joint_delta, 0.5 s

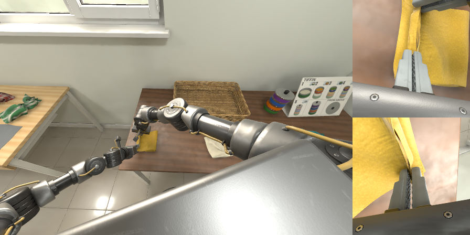R joints 64 -16 -120 32 -38 1 -12, 593 82 25, 23 24 -94, 32 89 31, 5. L joints 37 35 -84 92 -9 -31 87, 508 119 29, 51 -44 -74, -33 -89 31, 2. Torso joints 900. Base. Camera 119 -23 786, 56 -19 -81, -32 -95 0

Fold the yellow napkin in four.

R498511511516527491501517 L510508492495496512510520 B500500500
